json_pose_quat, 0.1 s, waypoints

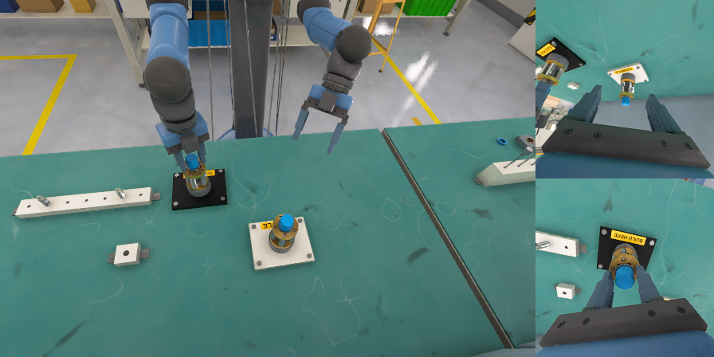R 568 -61 135, 0 0 -100, -60 80 0, 41. L 510 229 187, 59 -23 -78, 37 93 1, 78. Camera 939 123 629, -57 1 -82, -8 99 7
{"right": {"position": [0.568, -0.061, 0.135], "rotation": [0.002, -0.319, 0.948, 0.002], "gripper": 0.041}, "left": {"position": [0.510, 0.229, 0.187], "rotation": [0.330, 0.180, 0.925, -0.060], "gripper": 0.078}}

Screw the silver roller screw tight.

{"right": {"position": [0.567, -0.061, 0.135], "rotation": [0.004, -0.690, 0.724, -0.001]}, "left": {"position": [0.511, 0.228, 0.187], "rotation": [0.328, 0.186, 0.924, -0.063]}}
